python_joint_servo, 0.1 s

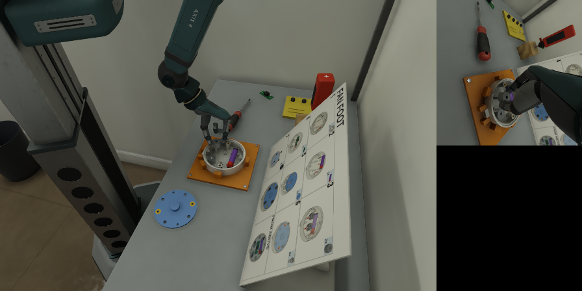R joints 25 79 130 -62 -31, 331 -132 62, -12 -28 -95, 99 -1 -12, 9, tips 15 31 124, 15 65 125, 7 44 63. Torso joints 856. Base. Camera 248 -704 632, 11 69 -71, 98 -21 -5
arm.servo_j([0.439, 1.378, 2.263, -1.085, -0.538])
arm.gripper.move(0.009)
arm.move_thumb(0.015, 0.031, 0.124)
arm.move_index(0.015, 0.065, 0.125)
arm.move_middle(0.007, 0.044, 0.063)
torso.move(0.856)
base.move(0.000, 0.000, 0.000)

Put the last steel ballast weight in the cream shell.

arm.servo_j([0.437, 1.388, 2.262, -1.092, -0.536])
arm.gripper.move(0.000)
arm.move_thumb(0.016, 0.041, 0.121)
arm.move_index(0.016, 0.055, 0.122)
